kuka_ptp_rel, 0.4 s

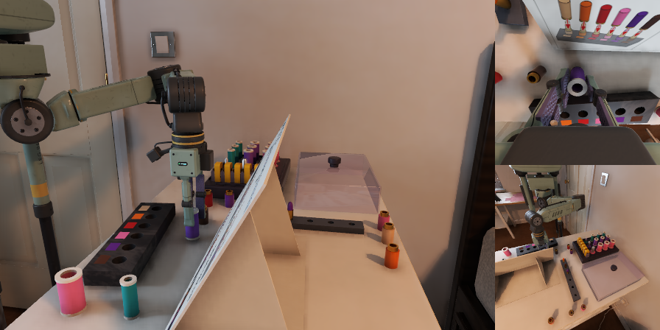R joints -42 101 87 110 -102 -89 -70, 679 -111 59, 0 0 -100, 4 -100 0, 29. Torso joints 592. Base. Camera 925 -797 377, -18 94 -28, 98 18 -1

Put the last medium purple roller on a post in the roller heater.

PTP_REL {A1 -4.26, A2 3.96, A3 -6.15, A4 -2.94, A5 -6.01, A6 -4.96, A7 5.98}
GRIP(19.2)
SET_torso({t1 -1.6})
